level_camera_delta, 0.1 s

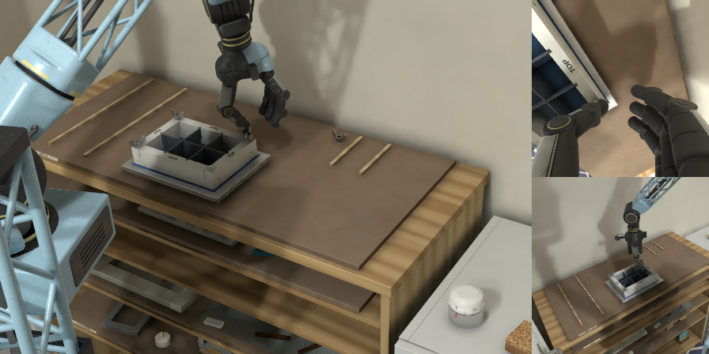R -76 905 1643, 15 99 6, 90 -17 41, 34, tips 0 -32 177, 30 25 178, 0 26 178, -30 25 178. Camera 1010, -3 54 84, 100 6 0

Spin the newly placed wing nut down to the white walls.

R521500494501500499496t500503499i500500500m500501500r500500500
